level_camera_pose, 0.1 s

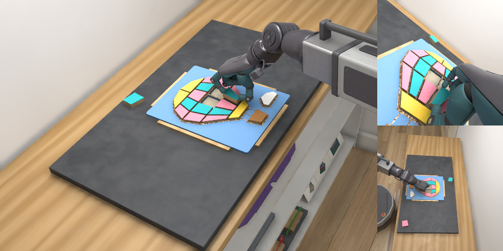R 49 780 946, -5 100 -3, -84 -3 54, 18, tips 17 21 106, 17 75 105, 7 33 70, -8 29 64, -17 31 56. Base. Camera 830, -6 68 73, 100 8 0
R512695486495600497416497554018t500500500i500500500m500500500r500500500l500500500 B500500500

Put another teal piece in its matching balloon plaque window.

R512697486495600497416497554002t500506498i501494498r500500499l500500501
